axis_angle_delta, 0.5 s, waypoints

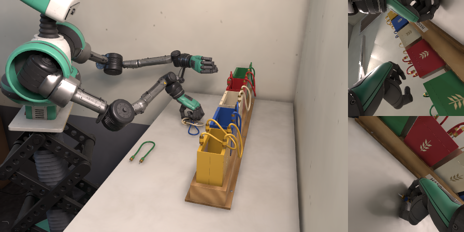R 590 47 -4, 0 -1 -100, 95 -31 1, 10, tips 18 29 107, 18 65 108, 6 43 74, -10 40 66, -21 39 60. L 728 146 203, 98 -18 -5, 18 98 -7, 10, tips 17 -29 107, 17 -65 108, 6 -43 74, -10 -40 66, -21 -39 60. Base. Camera 344 -1263 641, 11 90 -42, 99 -13 -1

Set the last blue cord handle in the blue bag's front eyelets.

right position: 0.0 0.0 -0.2; rotation: 0.77 -0.58 -0.25 0.1; gripper: 0.3; thumb: 0.0 0.5 0.0; index: 0.1 -0.4 0.0; middle: 0.0 0.0 0.0; ring: 0.0 0.0 0.0; little: 0.0 0.0 0.0
left position: 0.0 0.0 0.0; rotation: -0.02 0.07 -1.00 0.6; gripper: 1.0; thumb: 0.0 0.0 0.0; index: 0.0 0.0 0.0; middle: 0.0 0.0 0.0; ring: 0.0 0.0 0.0; little: 0.1 0.0 0.0
base: 0.0 0.0 0.0
